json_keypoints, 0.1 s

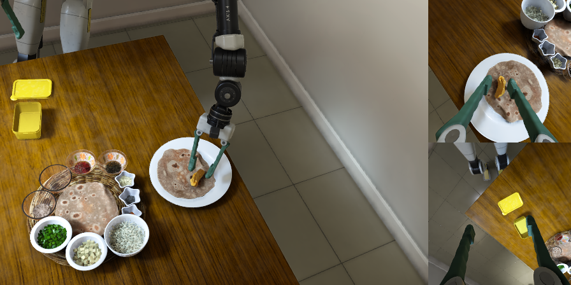R 354 33 247, 0 0 -100, 0 100 0, 124. L 561 710 79, 52 -11 -85, -21 -98 -1, 38. Camera 1305 737 1202, -60 -1 -80, -19 97 13
{"right": {"points": [354.0, 32.5, 367.0, 353.6, -39.4, 247.0, 353.6, 104.6, 247.1]}, "left": {"points": [499.4, 722.7, 181.1, 555.3, 681.6, 79.0, 567.5, 738.5, 79.3]}}

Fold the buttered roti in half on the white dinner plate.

{"right": {"points": [353.9, 32.2, 366.7, 353.3, -39.5, 246.6, 353.2, 104.5, 246.8]}, "left": {"points": [499.1, 722.8, 183.5, 554.4, 681.1, 81.2, 566.7, 737.9, 81.2]}}
